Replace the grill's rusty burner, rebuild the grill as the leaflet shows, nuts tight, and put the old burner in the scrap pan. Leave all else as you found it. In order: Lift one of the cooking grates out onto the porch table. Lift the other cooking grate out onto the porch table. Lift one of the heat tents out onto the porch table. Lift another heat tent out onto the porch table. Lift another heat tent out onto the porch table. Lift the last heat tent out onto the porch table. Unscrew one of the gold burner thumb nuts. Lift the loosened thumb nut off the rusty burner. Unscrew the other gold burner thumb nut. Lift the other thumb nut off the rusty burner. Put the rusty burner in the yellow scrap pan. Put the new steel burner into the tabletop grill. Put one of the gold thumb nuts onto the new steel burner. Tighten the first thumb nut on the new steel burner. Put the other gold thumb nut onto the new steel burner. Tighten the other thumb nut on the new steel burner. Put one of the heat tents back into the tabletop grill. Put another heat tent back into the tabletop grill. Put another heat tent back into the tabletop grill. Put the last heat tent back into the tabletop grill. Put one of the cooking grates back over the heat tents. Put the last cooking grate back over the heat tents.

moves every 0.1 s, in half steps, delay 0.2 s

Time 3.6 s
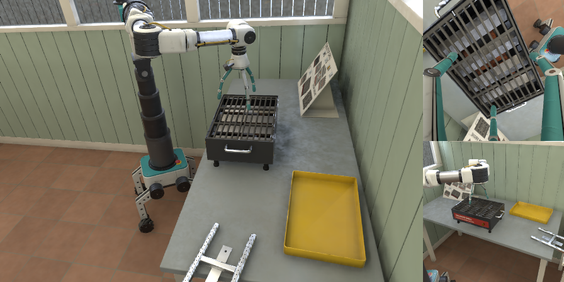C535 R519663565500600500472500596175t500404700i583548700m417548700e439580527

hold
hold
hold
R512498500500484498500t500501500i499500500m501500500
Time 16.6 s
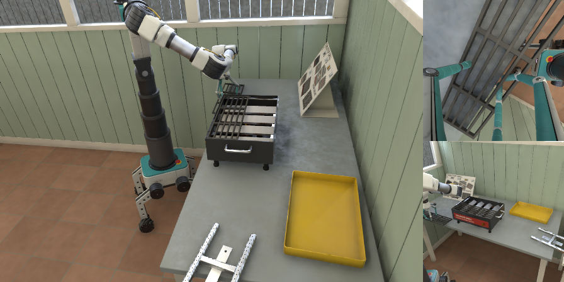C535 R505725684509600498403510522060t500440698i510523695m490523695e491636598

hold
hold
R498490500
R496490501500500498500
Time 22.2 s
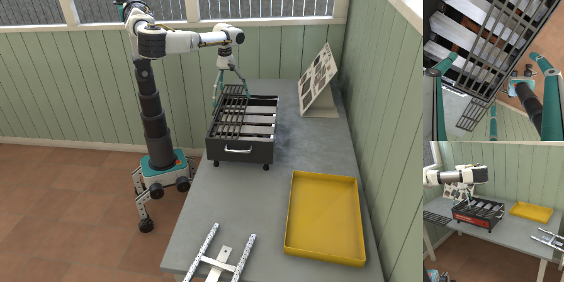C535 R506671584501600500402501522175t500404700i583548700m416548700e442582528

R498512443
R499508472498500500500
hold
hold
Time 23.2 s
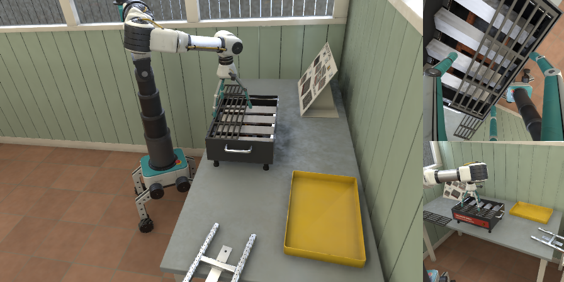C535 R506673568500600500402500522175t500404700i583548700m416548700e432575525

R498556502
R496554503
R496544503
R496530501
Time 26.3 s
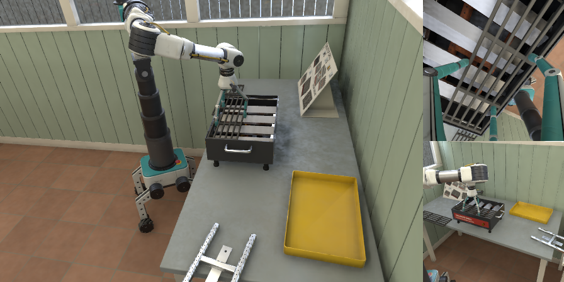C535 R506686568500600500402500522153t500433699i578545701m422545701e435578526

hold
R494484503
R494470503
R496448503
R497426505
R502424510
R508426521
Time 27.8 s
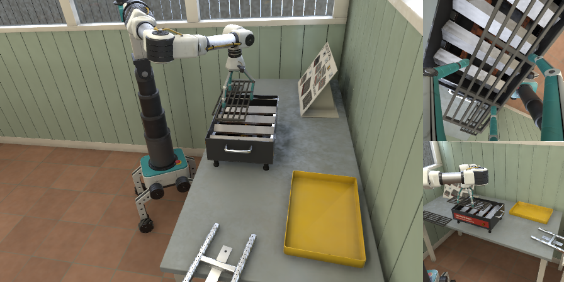C535 R517672587500600500402500522152t500433699i578545701m422546701e450588531

R592488662e634560614
R590490665e626550624
R592490664e617540634
R592488664e609530643
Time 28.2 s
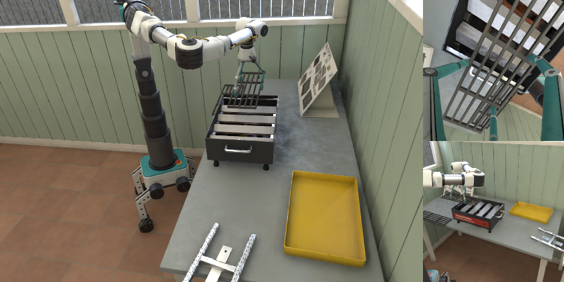C535 R532672612499600500402500522152t500433699i578546701m421545701e473601546

R592488662e600520651
R590488663i437462502e588510655
R587490659e577504659
R584496652502500498500e565498659
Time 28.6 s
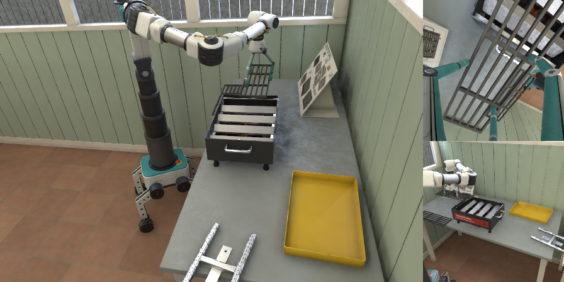C535 R545673634499600500402499522152t500433699i578546701m421545701e491607569

R572514631e548500644
R558538608e532508622
R539574572e514526591
R522610545e501544565
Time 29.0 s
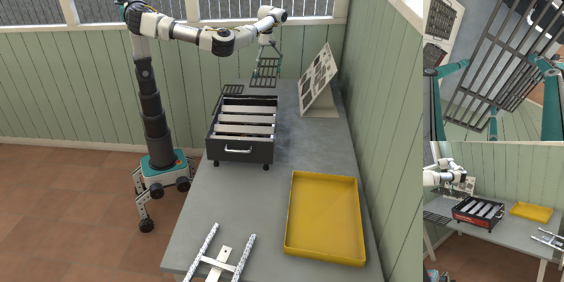C535 R561673660499600500402499522152t500433699i578546701m421545701e502607594

R510640521e492556546
R501658506
R498652500
R496638499
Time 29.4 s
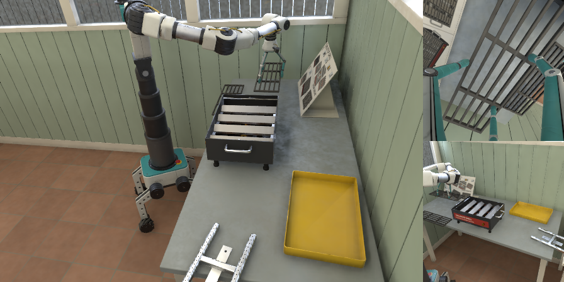C535 R567689670499600500402499522152t500433699i578546701m421545701e504613607

R496608499
R494580499i438461502m562463503
R494544499
R496516501
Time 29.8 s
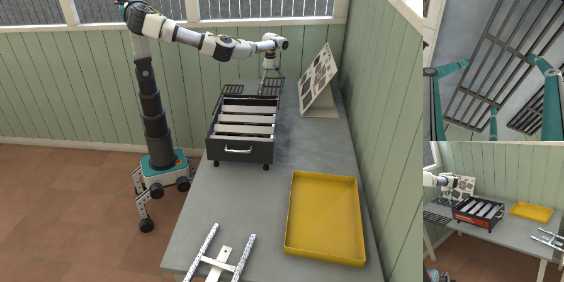C535 R567712670499600500402499522152t500433699i578546701m421545701e501622612

hold
hold
R496490501500500500500
hold
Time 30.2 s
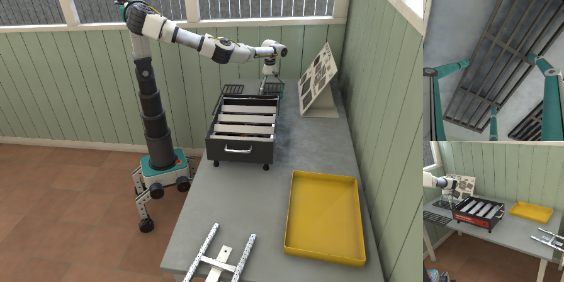C535 R567719670500600500402500522152t500433699i578545701m422546701e500624613

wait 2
R496492501500500498500
R496496501
R496500501
R496500501
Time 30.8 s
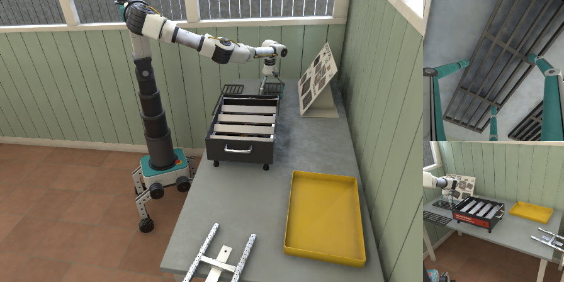C535 R567720670500600500402500522152t500433699i578545701m422546701e500624614

R496500501
R496500501
R496500501i437463502m560462503
R496502501
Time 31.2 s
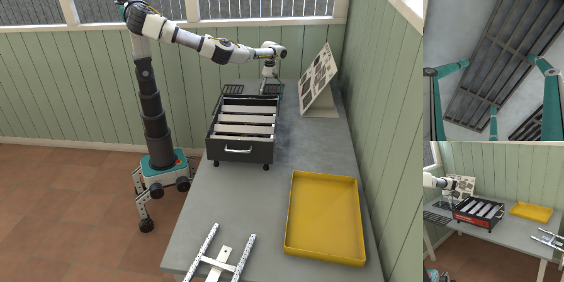C535 R567721670500600500402500522152t500433699i578545701m422546701e500625614

R496502501
R496500501
R496498501
hold
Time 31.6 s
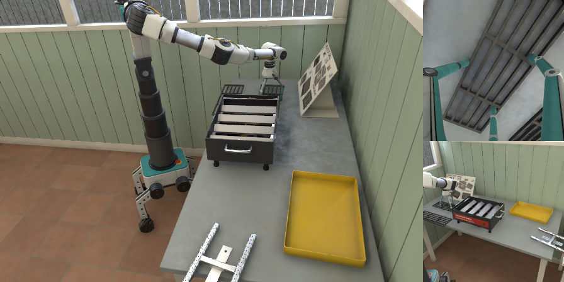C535 R567723670500600500402500522152t500433699i578546701m421545701e499626615

Rt500547496i439462502m561463503
hold
hold
R496490501500500500500
hold
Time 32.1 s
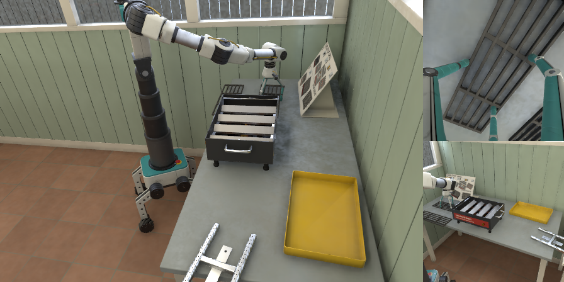C535 R567723670500600500402499522152t500433699i578546701m421545701e500626615

hold
hold
hold
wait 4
R496490501
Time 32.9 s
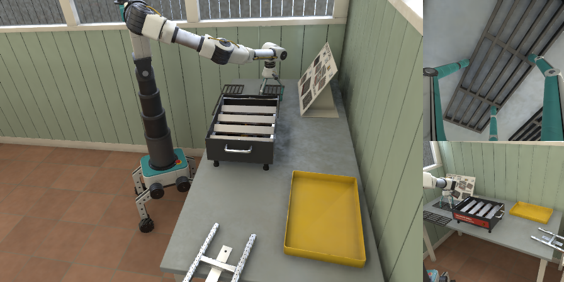C535 R567723670499600501402499522152t500433699i578546701m421545701e499626615

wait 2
R496496501t500538498i451469505m548471505
R496500501500500498500t500515501i482488505m518489505
R496504501t500499500i501500500m499500500
Rt500499500i501501500
R498504500500500498500t500499500i501501500
Rt500499500
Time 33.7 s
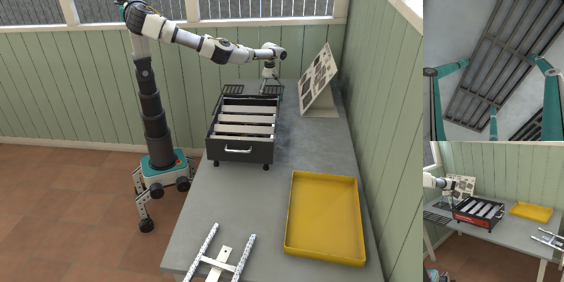C535 R567723670500600500402500522156t500431699i580546700m420546701e500626615

Rt500495500
Rt500482500i501500500m499500500
Rt500476500i502501500m497501499
Rt500480500i502501500m497501499
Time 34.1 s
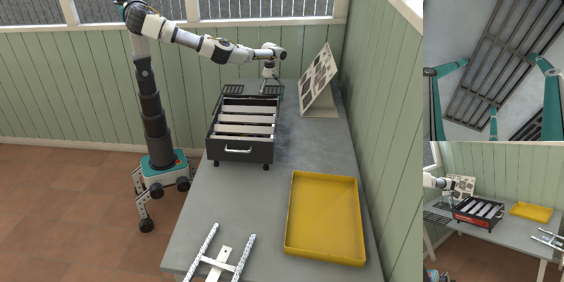C535 R567723670500600500402500522159t500429699i581547700m420547701e499626616

Rt500488500i502500500m496501499
Rt500494499m497501499
Ri502500499
Rt500500499
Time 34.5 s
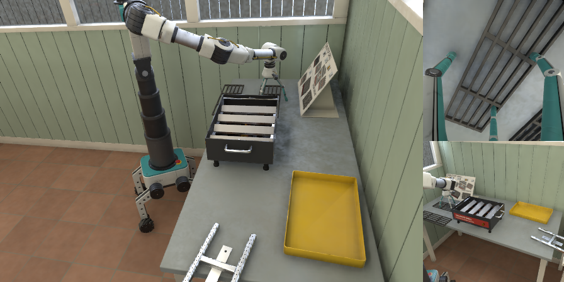C535 R567723670500600500402500522175t500400699i583548700m416548700e499626616

Rt500504501
hold
R496500499t500504501m500499500
R496492499i500499500m501499500
R496480499
R496458499t500501500
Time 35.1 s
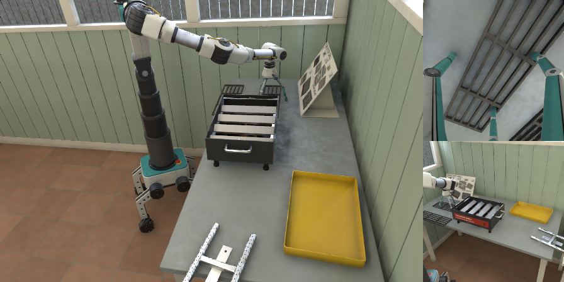C535 R567723670500600500402500522175t500403699i585549699m415549699e499626616

R496432501i499500500
R496400499500498500500t500499500
R496374499500494500500t500502500i497499500m503499500
R495350493500482500500t500508500i493496500m508496500
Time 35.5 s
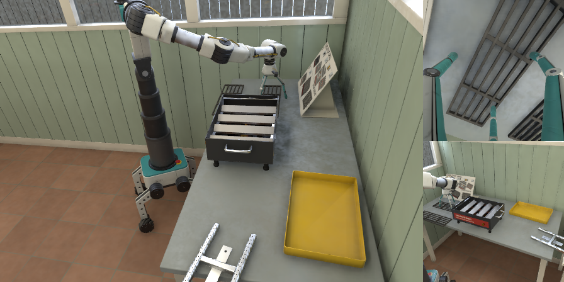C535 R567717670501600500402501522175t500404699i584548699m416548699e500624613

R492334487500470500500t500512500i489494500m511494500
R485330472500454500500t500512500i489494500m511494500
R478334455498444502500t500512500i490494500m510494500
R468358433498438502500t500512500i490494500m510494500
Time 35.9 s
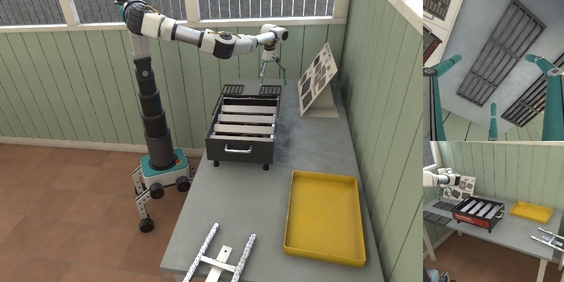C535 R566695669501600501401501512156t500415700i573542700m427542699e502616606

R460390412498438502500t500511500i489494500m510494500
R449430387498436502500t500512500i489494500m511494500
R440462367498436502500t500512500i489494500m511494500
R435484351500432502500t500512500i489494500m511494500
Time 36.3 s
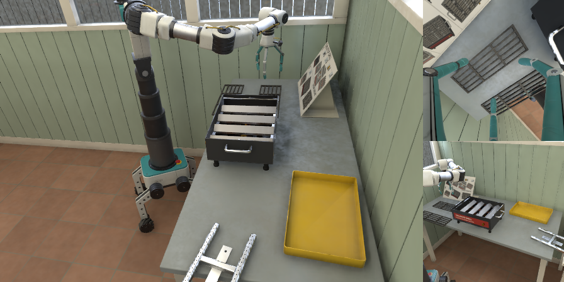C535 R562674659501600501402501480124t500431700i559534699m440534699e503606593

R430494344500430502500t500503500i496498500m504498500
R429496340500428502500t500517499i479488499m522487499
R429496340498428502500t500504500i497498500m503498500
R429496340498428502500t500515498i484491498m516491498
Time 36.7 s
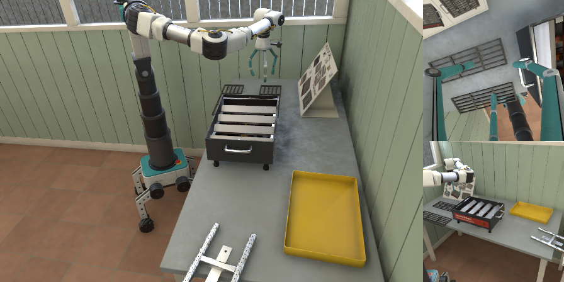C535 R553671636501600501415501447099t500443700i548528699m452528699e494604572

R429496340498428500500t500495500i508504500m492505500
R429496340500428500500
R429498338500430500500
R429498340500438502500
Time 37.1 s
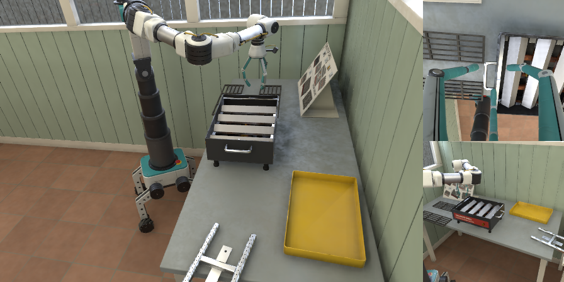C535 R542671611501600500442501419080t500452699i540523699m461523699e479600552

R430502344498448502500m499500500
R437510361498464502500
R447522384500476500500
R463534419
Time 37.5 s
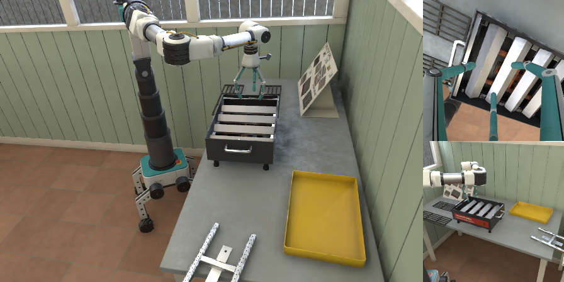C535 R532672586500600501471501404091t500448699i545526699m455526699e461593536

R477542451500494500500
R488534480
R495522493
hold
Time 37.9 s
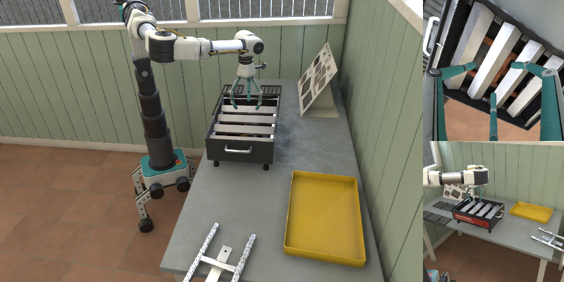C535 R526677573500600501478501402092t500448699i545526699m455526699e449588531

hold
R496498503
hold
hold
hold
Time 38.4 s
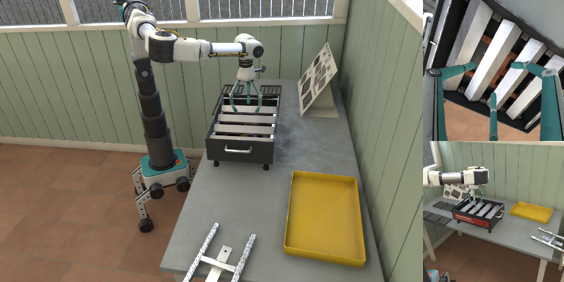C535 R526679572500600500478500402092t500448699i545526699m455526699e449588530

R492512503
R489530504
R487556504
R491572504
R494572503
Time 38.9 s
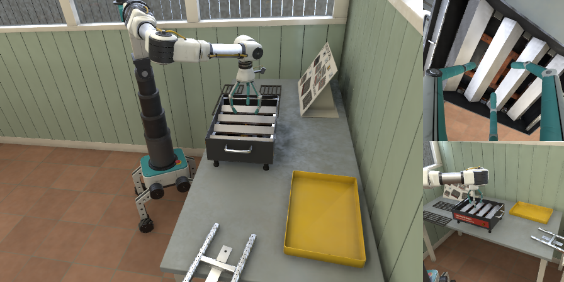C535 R526681572500600500478500402092t500448699i545526699m455526699e449588530

R496564503
R498548502
R496536503
R496522503
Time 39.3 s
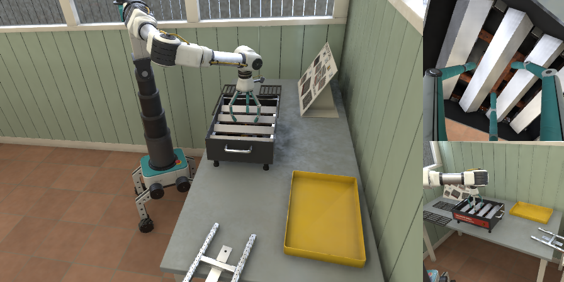C535 R525693572500600500478500402092t500448699i545526699m455526699e451591531

hold
hold
Rt500503500i497499500m503499500
Rt500509500i492496500m507496500
